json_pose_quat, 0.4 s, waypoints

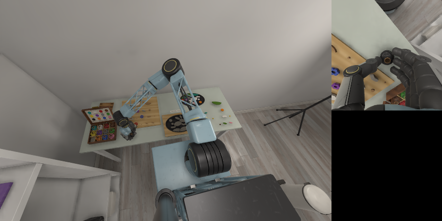R 423 416 54, -1 0 -100, -64 77 1, 30, tips 0 -26 175, 30 22 178, 0 27 179, -30 22 178. Base. Head -12 57. Camera 9 189 988, 53 -11 -84, -20 -98 0
{"arm": {"position": [0.423, 0.416, 0.054], "rotation": [0.002, 0.340, -0.941, -0.003], "gripper": 0.030, "thumb": [0.000, -0.026, 0.175], "index": [0.030, 0.022, 0.178], "middle": [0.000, 0.027, 0.179], "ring": [-0.030, 0.022, 0.178]}, "base": [0.000, 0.000, 0.000], "head": [-0.204, 0.998]}

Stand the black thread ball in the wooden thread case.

{"arm": {"position": [0.432, 0.530, 0.119], "gripper": 0.015, "thumb": [0.000, -0.021, 0.174], "middle": [0.000, 0.021, 0.177]}}
